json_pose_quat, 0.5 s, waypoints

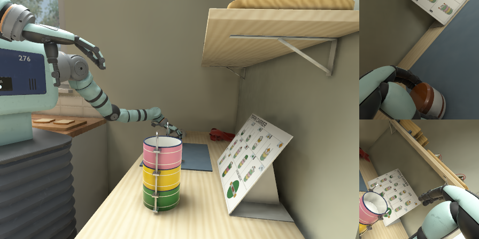R 382 -26 1267, 27 32 -91, 58 70 42, 81, tips 13 -10 103, 20 89 104, 5 90 105. L 262 742 897, 19 5 -98, -95 -26 -19, 54, tips 13 -7 104, 20 -73 105, 5 -73 105. Base. Camera 768 -348 1259, -39 90 -19, 91 41 4
{"right": {"position": [0.382, -0.026, 1.267], "rotation": [0.074, 0.332, 0.918, 0.203], "gripper": 0.081, "thumb": [0.013, -0.010, 0.103], "index": [0.020, 0.089, 0.104], "middle": [0.005, 0.090, 0.105]}, "left": {"position": [0.262, 0.742, 0.897], "rotation": [0.077, -0.793, 0.602, -0.059], "gripper": 0.054, "thumb": [0.013, -0.007, 0.104], "index": [0.020, -0.073, 0.105], "middle": [0.005, -0.073, 0.105]}, "base": [0.000, 0.000, 0.000]}

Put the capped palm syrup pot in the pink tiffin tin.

{"left": {"position": [0.262, 0.742, 0.903], "gripper": 0.031, "thumb": [0.014, -0.027, 0.102], "index": [0.019, -0.061, 0.105], "middle": [0.005, -0.062, 0.104]}}
